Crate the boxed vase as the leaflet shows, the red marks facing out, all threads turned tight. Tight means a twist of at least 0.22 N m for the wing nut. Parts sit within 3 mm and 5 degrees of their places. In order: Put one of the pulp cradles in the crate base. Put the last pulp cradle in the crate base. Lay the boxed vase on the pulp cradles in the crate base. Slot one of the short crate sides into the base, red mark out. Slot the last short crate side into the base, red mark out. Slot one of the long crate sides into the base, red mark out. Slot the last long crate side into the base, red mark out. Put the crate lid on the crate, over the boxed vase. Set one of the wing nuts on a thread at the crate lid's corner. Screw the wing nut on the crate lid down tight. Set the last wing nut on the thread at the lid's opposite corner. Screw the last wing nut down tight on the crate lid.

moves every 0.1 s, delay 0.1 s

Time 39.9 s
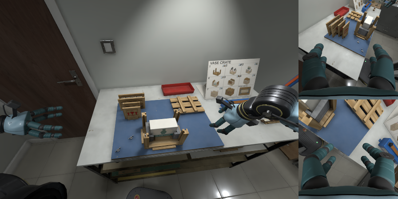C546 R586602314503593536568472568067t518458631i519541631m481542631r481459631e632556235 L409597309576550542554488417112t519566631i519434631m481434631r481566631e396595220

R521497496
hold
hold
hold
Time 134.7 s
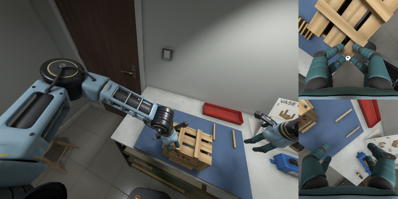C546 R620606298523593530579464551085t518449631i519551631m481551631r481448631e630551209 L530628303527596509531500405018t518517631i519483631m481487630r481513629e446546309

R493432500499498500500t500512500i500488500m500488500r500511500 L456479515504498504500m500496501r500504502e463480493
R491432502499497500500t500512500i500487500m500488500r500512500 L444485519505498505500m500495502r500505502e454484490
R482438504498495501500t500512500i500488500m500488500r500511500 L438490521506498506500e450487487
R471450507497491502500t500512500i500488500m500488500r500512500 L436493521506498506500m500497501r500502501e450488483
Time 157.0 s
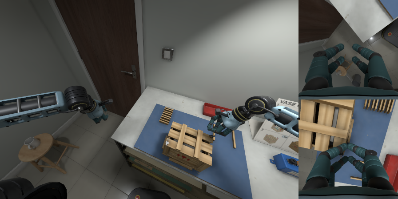C546 R586626317466594507521500598000t519492630i519506630m481507630r481492630e630563241 L441618333498593537538536414018t518517631i519483631m481482631r481518631e383552266

R488503485499500494500m500508501r500493501
R492507491i500504500
R497510496m500501500
R499511498t500501500
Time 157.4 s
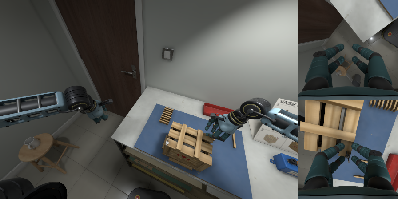C546 R582627312473596506521500598015t519484631i519516631m481516631r481484631e631563241 L441618333498593537538536414018t518517631i519483631m481482631r481518631e383552266

R500509499m500499500r500501500
R500506498
hold
R500501499i500499500m500499500
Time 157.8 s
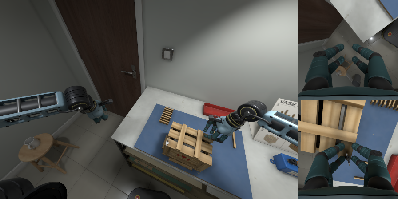C546 R582631312473596506521500598014t519485631i519516631m481516631r481485631e630563241 L441618333498593537538536414018t518517631i519483631m481482631r481518631e383552266

hold
hold
hold
hold
R501500500500512500500
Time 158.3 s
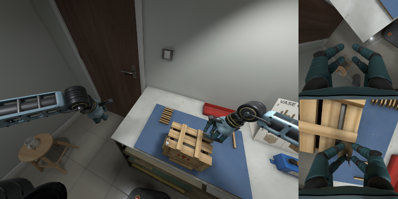C546 R582631312473596506521500598014t519485631i519515631m481515631r481485631e630564241 L441618333498593537538536414018t518517631i519483631m481482631r481518631e383552266

R501500501500525500500
R503500503500543500500
R504499504500556500500
R505499504500565500500
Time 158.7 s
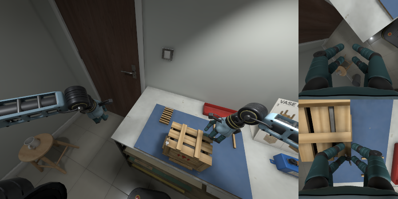C546 R583631313476596514551500586013t519485631i519515631m481515631r481485631e631563240 L441618333498593537538536414018t518517631i519483631m481482631r481518631e383552266

R506499504500568500500e501499498
R507500503500569500500e499501505
R507500501501568500500e498502509
R506499500501561500500r500501500
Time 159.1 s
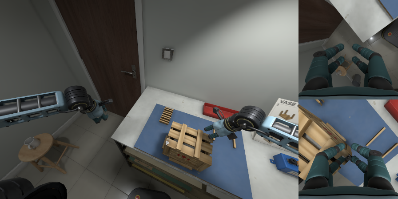C546 R585631315494596526597500524013t519485631i519515631m481515631r481485631e631563238 L441618333498593537538536414018t518517631i519483631m481482631r481518631e383552266

R506499499501552500500
R505499498500545500500
R505500497500542500500
R504500497500542500500m500498499
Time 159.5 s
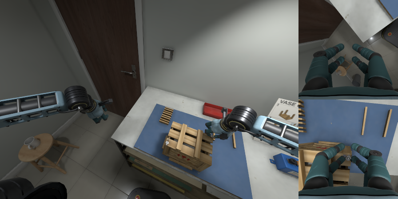C546 R588631315510596525593500463013t519485631i519515631m481516631r481485631e630564242 L441618333498593537538536414018t518517631i519483631m481482631r481518631e383552266

R504500496500542500500
R503499496500542500500r500501499
R503499495500541500500
R502499495500541499500
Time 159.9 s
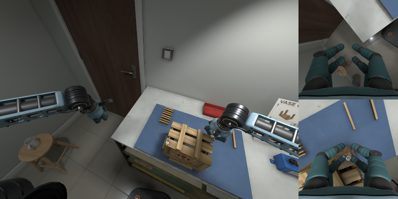C546 R589631314521596517564500423013t519485631i519515631m481516631r481485631e628567247 L441618333498593537538536414018t518517631i519483631m481482631r481518631e383552266

R502499495500541499500e493504516
R501499494500541500500m500497499r500502500e493503515
R501499494500541500500
R500499494500541500500
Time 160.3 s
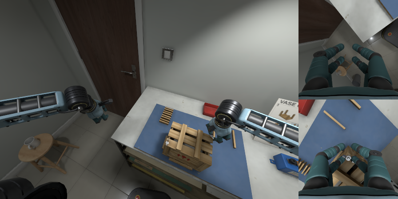C546 R590631312527596506521500402013t519485631i519515631m481516631r481485631e626568251 L441618333498593537538536414018t518517631i519483631m481482631r481518631e383552266

R499499494500541500500
R499500494500542500500m500496499
R498500494500542500500
R498500494500542499500r500503499
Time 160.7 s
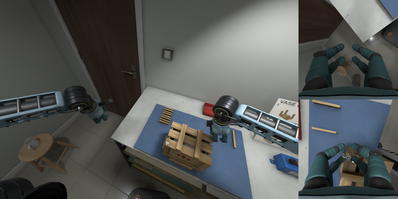C546 R590631310526596491467500406013t519485631i519515631m481516632r481484631e624571255 L441618333498593537538536414018t518517631i519483631m481482631r481518631e383552266

R497499495500541499500m500495499
R497499495500541500500m500495498
R500500499500497500500m500494498
Rr500504499
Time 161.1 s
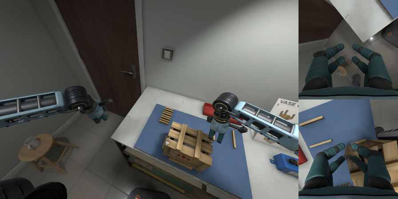C546 R589631308521596482435500424013t519485631i519515631m481516632r481484631e623572256 L441618333498593537538536414018t518517631i519483631m481482631r481518631e383552266

Rm500494498
Rr500504499
hold
R500499499500501500500
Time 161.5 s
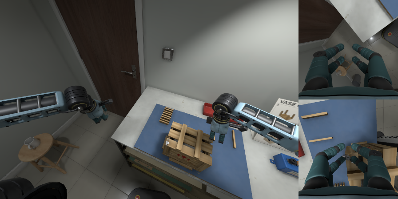C546 R590631309524596485448500415013t519485631i519515631m481514631r481485631e623572256 L441618333498593537538536414018t518517631i519483631m481482631r481518631e383552266

R500499499500505500500
R500499499500509500500
R500499499500513500500
R499499498501515500500
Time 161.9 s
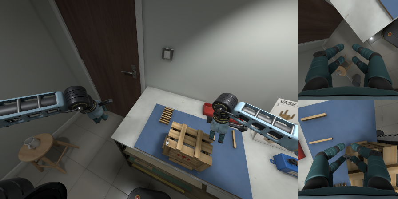C546 R590631309522596483441500419013t519485631i519515631m481515631r481485631e623572256 L441618333498593537538536414018t518517631i519483631m481482631r481518631e383552266

R499499498501512500500
hold
hold
Rm500493497
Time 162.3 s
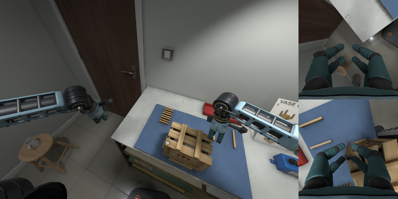C546 R589631308521596482433500425013t519485631i519515631m481516632r481485631e623572256 L441618333498593537538536414018t518517631i519483631m481482631r481518631e383552266

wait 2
R501499501500484500500t500491500i500510500m500503498r500493499 L500499499t500509500i500491500m500491500r500509500
R502498503500469500500t500479500i500521500m500517498r500478499 L500498499t500521500i500479500m500479500r500521500
R502488502500470500500t500478500i500522500m500523498r500472498
R504478499m500522499r500479500 Lm500486500
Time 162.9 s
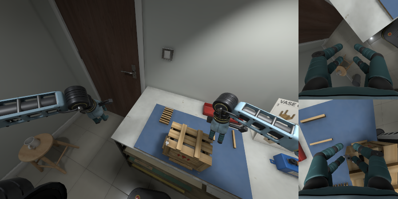C546 R590631309523596485446500416028t519477631i519522631m481519630r481480631e623572256 L441618333498593537538536414033t518525632i519476632m481476631r481524631e383552266

R516473490504497500500m500512500r500491500 L500498499
R531475480508504500500m500504501r500499501 L500497498r500502500
R544481471511507501500
R550487466512508500500m500499501
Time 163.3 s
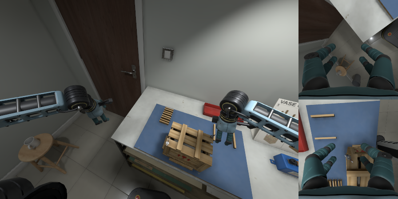C546 R595623307525597492457504410059t519462631i519537631m481539630r481460631e627568249 L441617333498593537538535414059t518538631i519462631m481462631r481538631e384552265

R553491465513509500500r500501500 L500498498
R553494466513509499500
R553495466514509499500
R552495466513508498500
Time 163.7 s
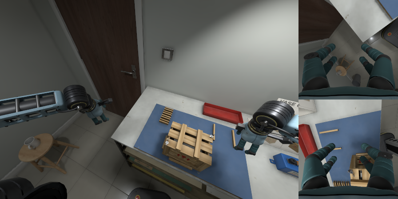C546 R612620297524597505448517416059t519462631i519538631m481538631r481462631e633557226 L441617333498593537538536414060t518538631i519462631m481462631r481538631e383552266

R550496467513508498500e486469439
R546496470512507497500
R539497474510506498500
R531497479508505498500
